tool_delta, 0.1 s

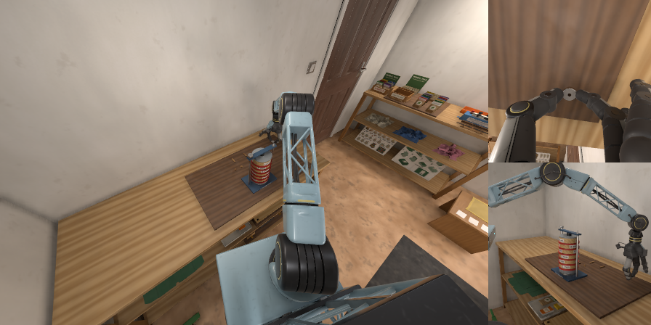R 224 818 964, 0 100 -1, -67 0 74, 21, tips 0 -24 176, 30 112 167, 0 21 178, -30 111 168. Head -17 48. Camera 884, 0 74 67, 100 0 0

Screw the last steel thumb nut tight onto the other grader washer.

R507494457500500487485t500508497i500492505m500488496r500496502
